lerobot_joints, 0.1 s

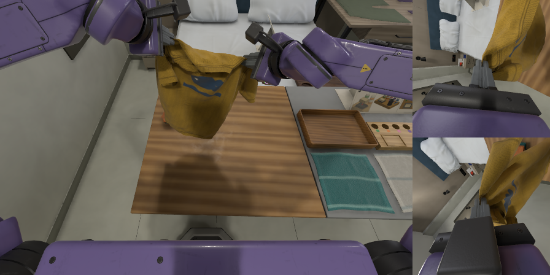R joints 137 55 61 126 55 54 -9, 545 -113 469, 77 34 -54, -63 32 -71, 3. L joints 125 47 84 115 55 79 -45, 552 94 525, 76 -23 -61, -63 2 -78, 3. Torso joints 833. Base. Head 0 57. Camera 120 0 755, 54 0 -84, 0 -100 0
{"right_j1.pos": 137.1, "right_j2.pos": 54.9, "right_j3.pos": 61.4, "right_j4.pos": 125.8, "right_j5.pos": 55.1, "right_j6.pos": 53.8, "right_j7.pos": -9.4, "right_grip.pos": 3, "left_j1.pos": 125.2, "left_j2.pos": 47.1, "left_j3.pos": 84.1, "left_j4.pos": 114.8, "left_j5.pos": 55.3, "left_j6.pos": 78.8, "left_j7.pos": -45.0, "left_grip.pos": 3, "t1.pos": 832.6, "forward.pos": 0.0, "left.pos": 0.0, "turn_left.pos": 0.0, "pan.pos": -0.1, "tilt.pos": 57.3}

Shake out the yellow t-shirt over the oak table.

{"right_j1.pos": 140.9, "right_j2.pos": 54.6, "right_j3.pos": 60.8, "right_j4.pos": 125.1, "right_j5.pos": 60.5, "right_j6.pos": 57.6, "right_j7.pos": -22.0, "right_grip.pos": 3, "left_j1.pos": 124.1, "left_j2.pos": 48.6, "left_j3.pos": 84.0, "left_j4.pos": 117.8, "left_j5.pos": 54.5, "left_j6.pos": 77.6, "left_j7.pos": -42.9, "left_grip.pos": 3, "t1.pos": 834.3, "forward.pos": 0.0, "left.pos": 0.0, "turn_left.pos": 0.0, "pan.pos": -0.1, "tilt.pos": 57.2}
